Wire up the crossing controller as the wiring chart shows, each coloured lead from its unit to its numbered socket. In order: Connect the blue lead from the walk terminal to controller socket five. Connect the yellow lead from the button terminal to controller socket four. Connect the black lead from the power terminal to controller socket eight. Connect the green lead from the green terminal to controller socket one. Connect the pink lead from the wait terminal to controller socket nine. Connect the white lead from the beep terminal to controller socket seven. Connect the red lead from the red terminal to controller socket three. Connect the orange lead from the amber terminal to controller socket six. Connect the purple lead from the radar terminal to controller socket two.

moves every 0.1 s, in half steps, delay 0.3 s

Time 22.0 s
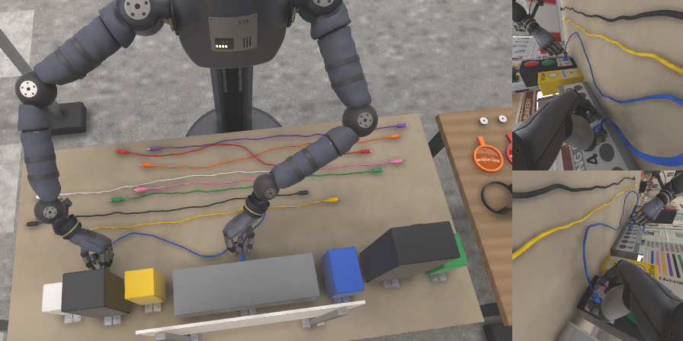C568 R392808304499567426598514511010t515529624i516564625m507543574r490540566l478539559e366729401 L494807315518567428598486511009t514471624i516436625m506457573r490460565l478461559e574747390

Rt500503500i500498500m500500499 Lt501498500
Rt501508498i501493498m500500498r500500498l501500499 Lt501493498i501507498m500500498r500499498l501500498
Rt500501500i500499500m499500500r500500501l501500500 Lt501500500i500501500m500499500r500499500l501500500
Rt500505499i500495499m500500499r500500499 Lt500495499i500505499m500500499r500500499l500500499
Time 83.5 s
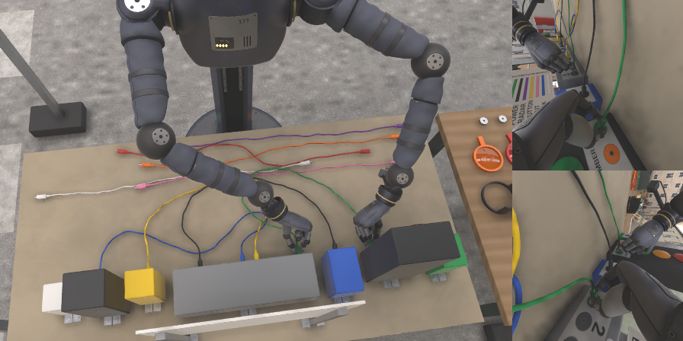C568 R535807316508563423597514522001t515536624i516558626m507545563r489543556l478542551e443732366 L589807321521564426598486516001t514465624i518443626m506455563r490457555l478458551e616721417

hold
hold
R499502490 L501500491
R501502496t500518493i504481492 L501500496t501483494i501518493
R501502496t500506498i501493498 Lt501494498i500506498
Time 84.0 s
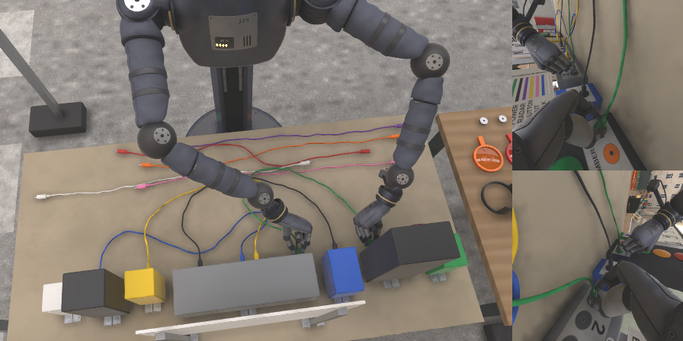C568 R535807315508563423597514522001t515536624i516558626m507545563r489543556l478542551e443732366 L589807320521564426598486515001t514465624i518443626m506455563r490457555l478458551e616721417

Rt500499500i499501500 Lt500501500i500499500
Rt500498500i498502500 Lt500502500i500498500
Rt500497500i499503500 Lt500503500i500497500
R499502497t500496500i499504500 L499502497t500504500i500496500
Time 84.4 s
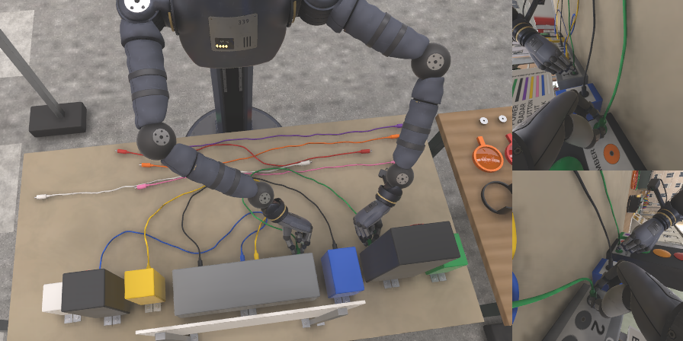C568 R535807315508563423597514521001t515536624i518558626m507545563r489543556l478542551e443732366 L589807321521564426598486516001t514465624i518443626m506455563r490457555l478458551e617721418

Rt500495500i499506499m500498503r500498503l501499504 Lt501505500i499494499m500501505r500502504l500501504
Rt500497500i499504499m500499504r500499503l500499503 Lt501503500i498496499m500502507r500501503l500501503
Rm500500506r501498507l501498506 Li498498500m500501509r500502507l501502506
Rm500500504r500500504l500499503 Lm500500506r500501504l500500503
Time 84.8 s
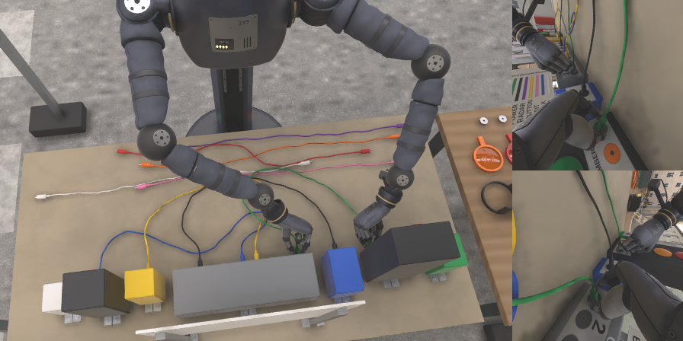C568 R535807314508563423597514521007t515532624i515562626m507545563r489543556l478542551e443732366 L589807319521564426598486516007t514469624i518439626m506455563r490457555l478458551e616721417

Ri500499500m500498505r500500504 Li499500500m500500502l500500503
Rm499498504r500500502l501500502 Lt500500501m500500502r500500502l500500502
Rm499500505r500500502l501500502 Lr500500502
Rm499500502r500500502 Lr500500502
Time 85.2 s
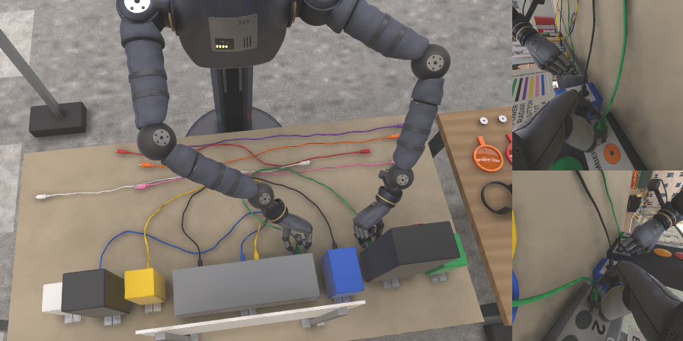C568 R535807314508563423597514521011t515529624i515566625m507544568r490541562l478539556e443732366 L589807320521564426598486515011t515472624i516435626m506457572r490459562l478460556e616721417

Rm500501502l500500502 Lm500499501r500500502l501500501
R499500502500502500500r500499501 L501500503r500500502
R499500512504508501500r500499501 L500500514502502501500
R500498522507514500500 L497500527506506502500l500501501
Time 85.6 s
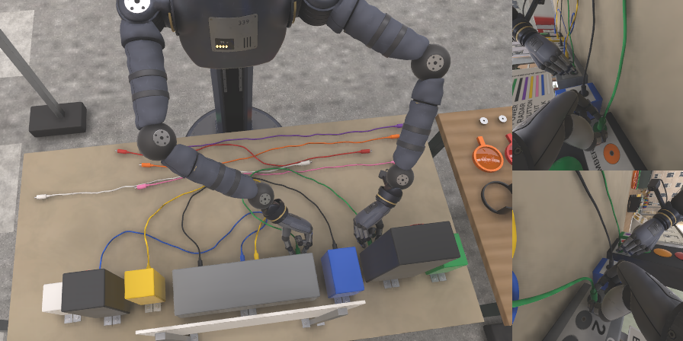C568 R535807314508563423597514521010t515529624i515565625m506543573r490541564l479539558e443732366 L589807320521564426598486515011t515472625i515435625m506457573r490459564l478460558e616721417

R500496524507514500500e507492497 L497500529506506502500
R499498519507512500500e506494499 L497500522504504501500
R501500510 L498502513
R498502503502502501500
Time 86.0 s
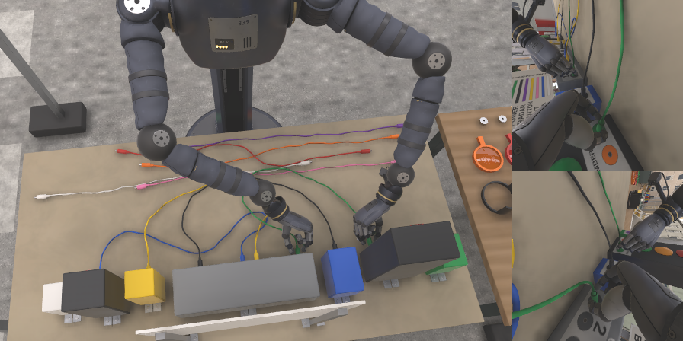C568 R535807317503565424598514516010t515529624i515565625m506543574r490540566l478539559e443732366 L589807323519566427598486513011t515472625i515435625m506456574r490459566l479461559e617720419

R498500499
Rt500503500i500496500 Lt500495500i500504500
Ri500497499
Rt501508498i501492498m500500498r500500498l501500498 L500498500t501498500i500501500
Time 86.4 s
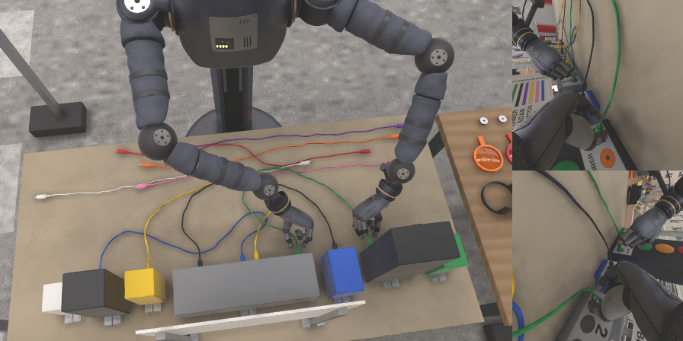C568 R535807319499568426598514511010t515529624i515565625m506543574r490540566l478539559e443732366 L588808326518567428598486511011t515472625i515435625m506456574r490459566l478461560e618719420

Rt500499500i500499500m500500501r500500501l501500500 Lt501494498i501505498m500500499r500500499l500500499
Rt501504499i501496499m500500499r500500499l501500500 Lt500499500i500501500m499500500r500501500l501500500
Rt500499501i500502501m500500501r500500501l500500501
Rt500501500i500499500 Lm500500501r500500501
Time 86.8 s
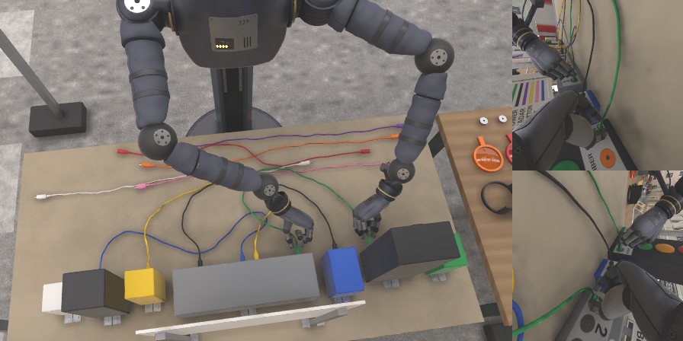C568 R535807319499568426598514511006t515531624i515562625m506543574r490540566l478539559e444731366 L588807326518567428598486511006t515468625i515438625m506456574r490459566l478461560e618719420

Rt500506498i500494498m500500498r500500498l500500498 Lt500501500
Rt499500500i499500500m500500501r500500501l501500500 Lt500495500i500504500
Rt500504499i500497499m500500499r500500499l500500499 Lt500494500
Rt500495502i500501502m500500502r500500501l500500501 Li501505500
Rl500500501 Lt500494500i501505500
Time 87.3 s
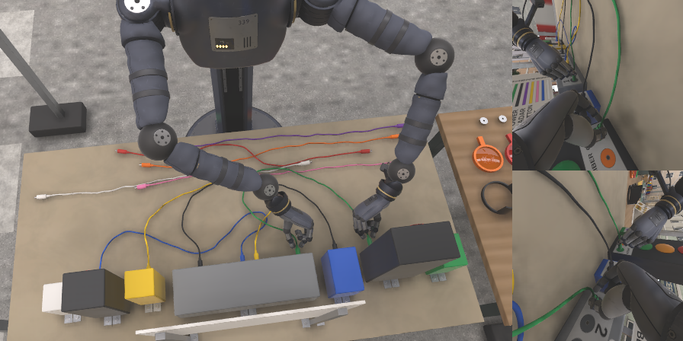C568 R535807319499568426598514511003t515534624i516560625m506543574r490540566l479539559e444732366 L588807326518567428598486511004t515467625i516439625m506456574r490460566l479461560e618719420

Ri500499501r500500501 Lt500498499i500502500
Ri500496500 Lt501493498i501506498m500500499r500500499
Ri500495500 Lt501485495i502514495m500500497r500500497l500500498
Lt502481493i503517493
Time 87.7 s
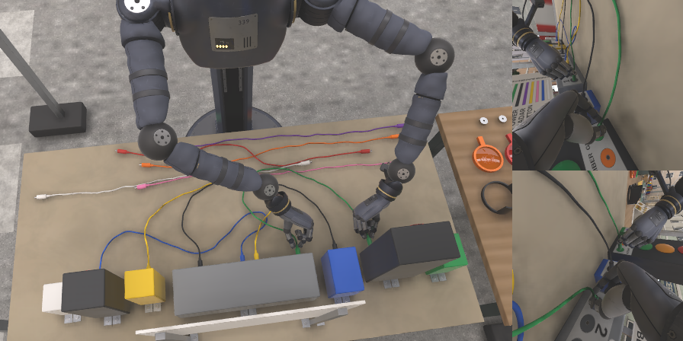C568 R535807319499568426598514511000t515535624i516557625m506543574r490540565l479539559e444731366 L588807326518567428598486511000t515462625i516443626m506456574r490460566l479461560e618719420

Rt500507498i501496498m500500499 Li503517494m500500497r500500497l501500497
Rt501513497i502490496m500500497r500500497l500500498 Lm500500497r500500497
Rt501518495i503485494l501500497 Lm500500497r500500497l501499497
Rm500500497r500500497 Lm500500497r500500497
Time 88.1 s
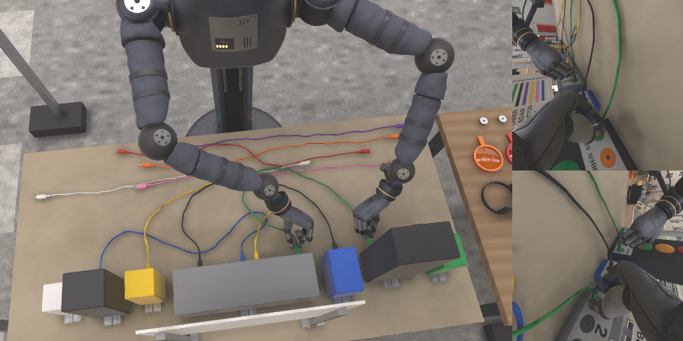C568 R535807319499568426598514511002t515532625i516555626m506543574r490540566l479539560e444731366 L588807326518567428598486511000t515461625i516444626m506456572r490460564l479461558e618719420

Ri502486494m500500497r500500497l501501497
Rt501514495i502485494m500500497r500500497 Lm500500497r500500497l500500498
Rm500500497l500500498
R499500497i502485494m500500497r500500497l500500498 L501498498
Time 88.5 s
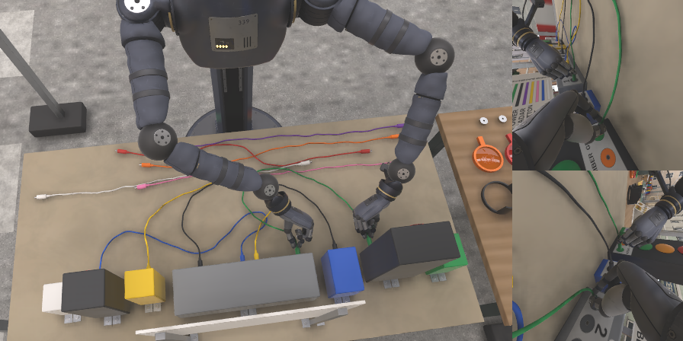C568 R535807319499568426598514511000t516537624i518553626m506543571r490540563l479539557e444731366 L588807326518567428598486511000t516460625i517444626m506456568r491460560l480460555e618719420

R499500497 L502496497m500500497r499499498l500499498
R497500493m500500497r500501497l500501498 L503496492
R497500491 L503496488
R496500485 L505498482
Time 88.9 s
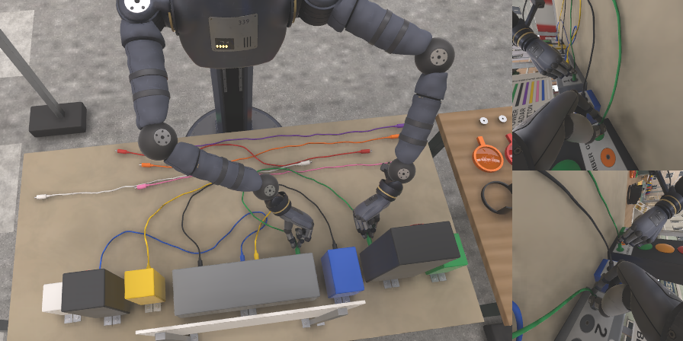C568 R535807319499568426598514511000t517537624i520553626m506543568r490540560l479540554e444731366 L589807326518567428598486511000t516460625i517444626m506456566r491460558l479460553e618718420

R495502475m500501498r500501498l500501498 L507498476m500499499r500498499l500499499
R495502468 L506498470
R492502461 L507498464
R490504457m500501499r499502499 L506502466
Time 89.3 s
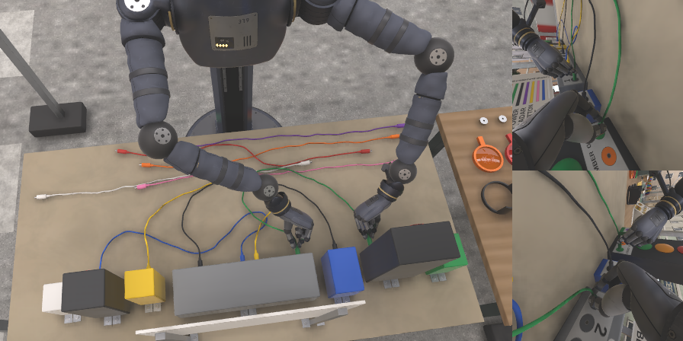C568 R535807319499568427598513512000t517537624i519553626m507543565r490541558l479541552e444731366 L589807326517568429598486511000t517460625i518444626m506456563r490459557l479459551e618718419

R491506460 L505502467
R494506477 L503502481
R496504492 L500504493
R497504493 L499504494
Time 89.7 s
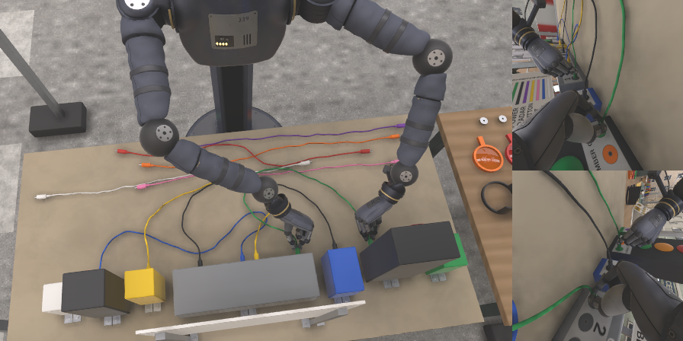C568 R535806318500568427598513513000t519538624i519554626m506545563r490542556l478542551e445730366 L589806324517568429599487510000t518460625i518444626m506455563r490458556l478458551e616718417

R496504492
R497502491 L500502493
hold
R497504491 Lt499483494
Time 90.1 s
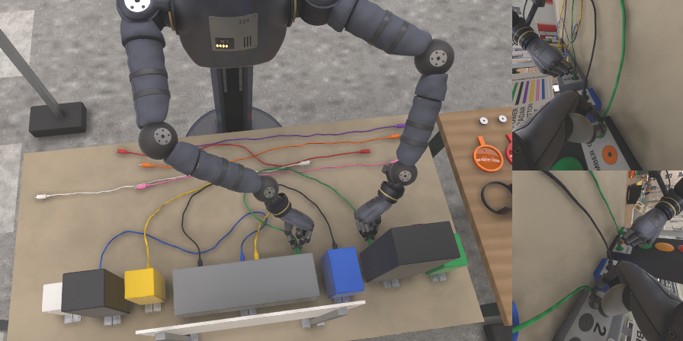C568 R535806318499568427598513512000t518538624i519554626m506545563r490543556l478542551e444731366 L589806324517568428598486511000t518460625i518444626m506455563r490458556l478458551e617718418

R498502496t499508497i500489495m500499503r500499502l500499501 L499500494t499490496i500511495m500501503r500500502l500501501
R498498499t498498499i498501498m500498507r500498506l501498505 L498498499t498502499i499500498m500501506r500502506l501501503
R499496502t498492501i498509500m500500508r500499506l501498508 L499498502t498510499i498492499m500501510l501502507
R498492503t498491501i498511500m500500506r500498508 L499494504t499511500i499491500r500502508l500501505
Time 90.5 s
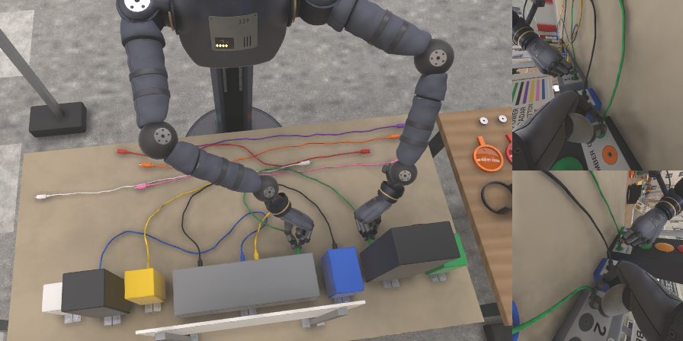C568 R535806318499568426598514511000t517538624i519554626m506545563r490543556l478542551e444731366 L589806325517567428598486511000t517460625i518444626m506455563r490458556l478458551e617718418

R491482513500502500500i498511500m500501504 L501482513t499510500i499491500m500500505l500501503
R484470523500506500500i498504500l500500502 L503472521500496500500t499504500i499497500m500500502r500500502l500500502
R475468527498516499500t500499500i499501500m500500502 L502470526499486502500r500500501
R462470528498526499500i500499500e468502498 L503474528496478502500t500499500m500500501l500500502
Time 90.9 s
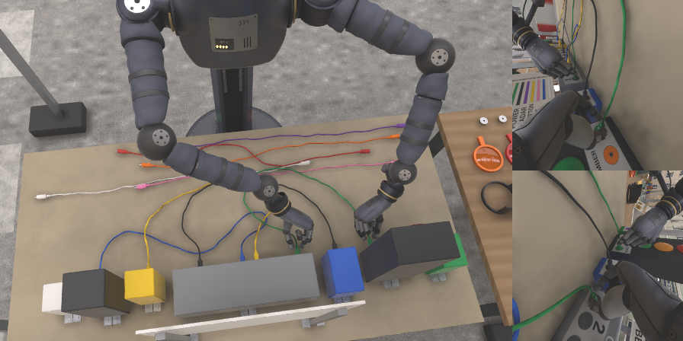C568 R534805319499568426598514511008t515530624i516563625m507544571r490541564l479539558e443731366 L589805325518567428598486511008t515470624i516437625m506456572r490460564l479461557e618717419

R446472534498532496500e462506499 L507476533495474504500r500500501
R431474538497536498500m500499501e454506500 L512476539495470504500
R419478542497536498500e449510504 L515478546493468503500
R412482542497534498500e447512508 L518480548493468503500
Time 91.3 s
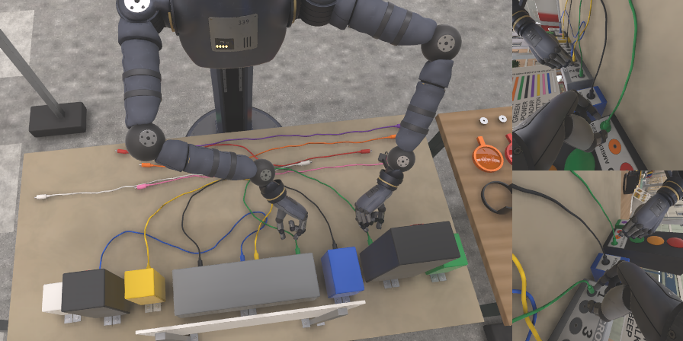C568 R529799324491567427599513500012t515528624i515566625m507544573r490540566l478539559e437730365 L590800330524567429597487521011t515472624i515435625m507456574r490460566l478461558e621713426

R408488540497534498500e446512509 L522484551493468503500
R405490537497532501500e447510510 L523486552493468503500
R405494537497530501500e446510512 L526490554495466504500
R405496537498528499500e446510517 L528492555495466504500
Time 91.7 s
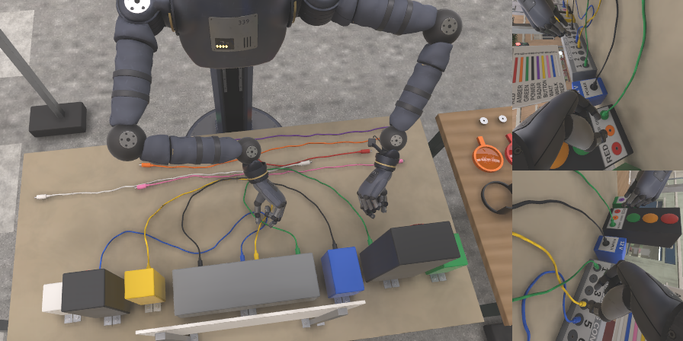C568 R508794334472566430595510470011t515528624i515565625m507543574r490540566l478539559e425732366 L595795341540564435588492546011t515471624i515435625m507456574r490460566l478461559e625715440

R403500536500528500500e444508518 L527494557493468503500
R402502535499528502500 L529498558493468503500
R403504536499528502500 L529502558496468502500
R405504535500528500500 L530504556498468503500
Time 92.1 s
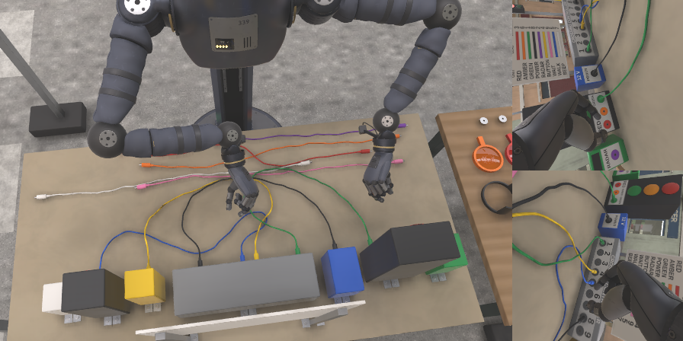C568 R487792342458565437586508450011t515528624i515565625m507543574r490540566l478539559e412734369 L601792354554563444574497568011t515471624i515435625m507456574r490460566l478461559e627714451

R403506534500528500500e444504530 L531508554498468503500
R403508534500530500500e444500530 L530510552498466503500
R404510532500530500500e443502534 L530512549498466503500
R404512532500530500500e443502539 L528516548498468503500
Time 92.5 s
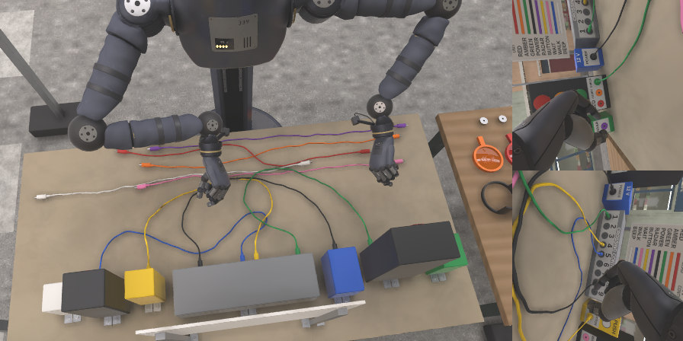C568 R465792351446565447574507433011t515528624i515565625m507543574r490540566l478539559e399736375 L608793367565563457555501584011t515471624i515435625m507456574r490460566l478461559e627711458

R405514530501532498500e442500543 L526518544498468503500
R406516529501534498500e447498544 L524518540498466503500
R409520528501534498500e454498544 L521520533498466503500
R416524525501536498500e459498540 L519524529498468503500
